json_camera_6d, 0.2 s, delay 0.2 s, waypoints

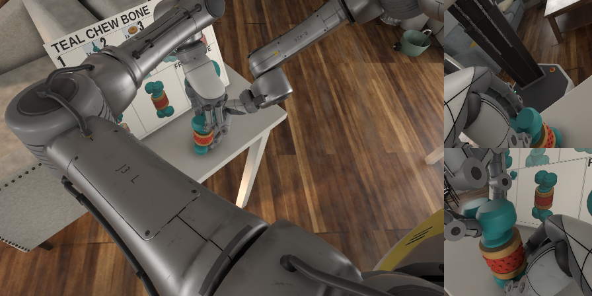R -49 -18 810, -41 89 19, -87 -44 23, 12, tips 15 30 134, 17 68 135, 7 48 67, -11 46 60. L -44 -69 717, -5 54 84, -63 -67 40, 25, tips 15 -30 133, 25 -72 135, 7 -71 135, -11 -46 60. Base. Camera 691, 6 -54 -84
{"right": {"position": [-0.049, -0.018, 0.810], "rotation": [-0.288, 0.073, -0.955, -0.866, -0.445, 0.227], "gripper": 0.012, "thumb": [0.015, 0.030, 0.134], "index": [0.017, 0.068, 0.135], "middle": [0.007, 0.048, 0.067], "ring": [-0.011, 0.046, 0.060]}, "left": {"position": [-0.044, -0.069, 0.717], "rotation": [-0.779, 0.502, -0.376, -0.625, -0.673, 0.395], "gripper": 0.025, "thumb": [0.015, -0.030, 0.133], "index": [0.025, -0.072, 0.135], "middle": [0.007, -0.071, 0.135], "ring": [-0.011, -0.046, 0.060]}, "base": [0.000, 0.000, 0.000]}

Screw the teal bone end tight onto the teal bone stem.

{"right": {"position": [-0.049, -0.018, 0.810], "rotation": [-0.293, 0.076, -0.953, -0.867, -0.442, 0.231], "gripper": 0.000, "thumb": [0.013, 0.040, 0.132], "index": [0.018, 0.061, 0.133], "middle": [0.007, 0.047, 0.069], "ring": [-0.011, 0.046, 0.061]}, "left": {"position": [-0.043, -0.070, 0.715], "rotation": [-0.771, 0.509, -0.382, -0.634, -0.668, 0.390], "gripper": 0.025, "thumb": [0.015, -0.029, 0.133], "index": [0.024, -0.073, 0.135], "middle": [0.007, -0.071, 0.135], "ring": [-0.011, -0.046, 0.060]}, "base": [0.000, 0.001, 0.000]}
